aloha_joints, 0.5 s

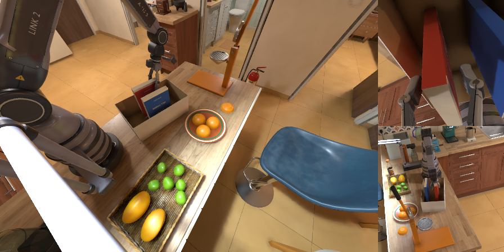R joints 7 43 104 3 53 5, 373 -38 174, -34 9 -94, -26 -97 0, 48. Camera 40 -461 555, 48 31 -82, 55 -84 0
[0.127, 0.756, 1.823, 0.061, 0.918, 0.092, 0.52]

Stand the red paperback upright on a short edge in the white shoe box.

[0.131, 0.628, 1.719, 0.052, 1.147, 0.104, 0.95]
